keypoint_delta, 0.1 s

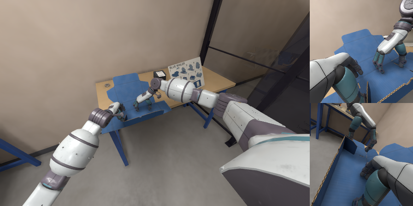R -93 642 646, -1 100 1, -100 0 -8, 74, tips 22 10 153, 30 105 155, 6 105 154. L -230 599 548, 23 92 31, 25 25 -94, 64, tips 19 -15 153, 30 -99 154, 6 -100 154. Base. Head -25 42. Camera 665, 0 67 75, 100 0 0

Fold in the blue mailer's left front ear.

R501520500507499499498501496t499500500i501498500m499507501 L529510515506495478507515473t502498500i500500500m500501500 B500500500
